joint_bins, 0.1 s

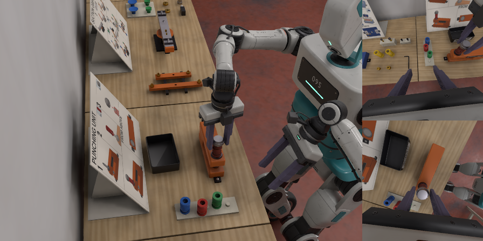R joints 103 4 -86 68 -80 100 -26, 495 13 145, 0 -1 -100, -100 -1 0, 49. L joints 83 58 -50 133 -99 103 59, 431 218 195, 53 -9 -85, -16 -99 0, 72. Torso joints 315. Base. Camera 958 847 1146, -27 -67 -69, -93 36 1

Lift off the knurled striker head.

129 127 126 127 130 127 172 97 128 128 128 128 128 128 128 143 128 128 128 128
